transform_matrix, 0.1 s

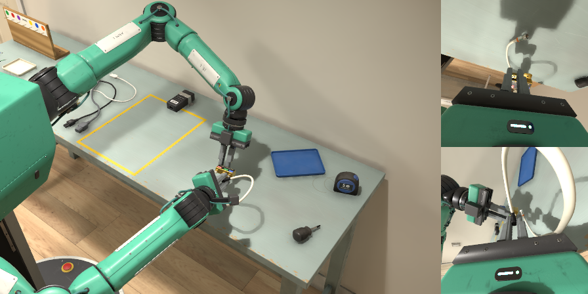R 549 355 916, -4 94 -33, 51 -27 -82, 11. L 512 428 896, -2 -42 -91, 100 3 -4, 11. Camera 991 -479 1836, -36 67 -65, 88 47 -1
right matrix: 0.861 0.508 -0.042 0.549 0.204 -0.267 0.942 0.355 0.467 -0.819 -0.333 0.916; gripper: 0.011
left matrix: -0.039 0.999 -0.021 0.512 0.907 0.027 -0.420 0.428 -0.419 -0.036 -0.907 0.896; gripper: 0.011

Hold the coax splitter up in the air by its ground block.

right matrix: 0.863 0.504 -0.044 0.550 0.201 -0.262 0.944 0.358 0.464 -0.823 -0.327 0.915; gripper: 0.000
left matrix: -0.039 0.999 -0.021 0.513 0.907 0.026 -0.421 0.428 -0.420 -0.036 -0.907 0.897; gripper: 0.000
